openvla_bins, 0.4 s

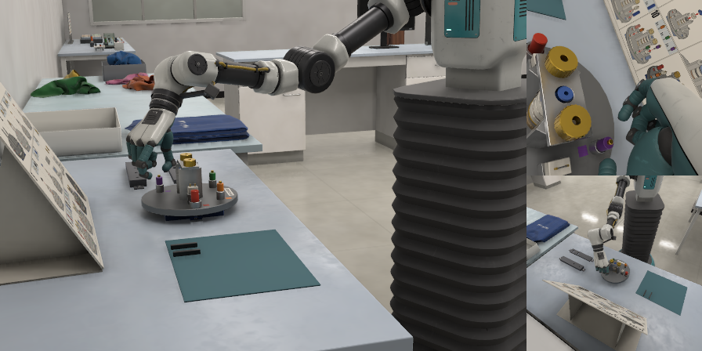R -217 4 1398, 1 96 27, -44 25 -86, 28, tips 16 17 106, 17 77 107, 6 43 74, -10 41 65, -21 39 59. Base. Camera 407, -2 -97 -25

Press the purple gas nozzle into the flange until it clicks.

130 111 130 128 128 128 75 128 128 128 128 128 128 128 128 128 128 128 128 128 128 128 128 128 128
